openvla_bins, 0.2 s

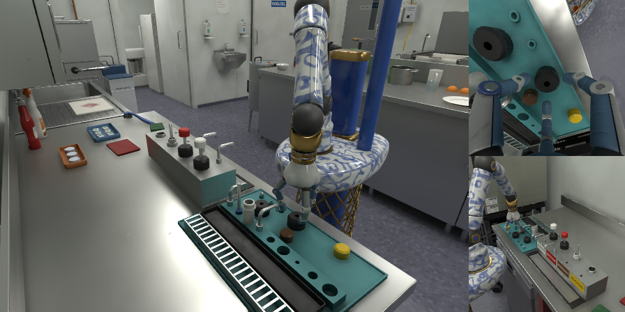R 169 144 785, 0 90 43, 90 18 -39, 60, tips 0 -38 146, 33 19 146, -33 19 146. Base. Camera 1429, -1 -90 -43

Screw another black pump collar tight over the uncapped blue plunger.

128 139 134 128 128 128 94 128 131 127 124 126 127 132 126 127 128 128 128
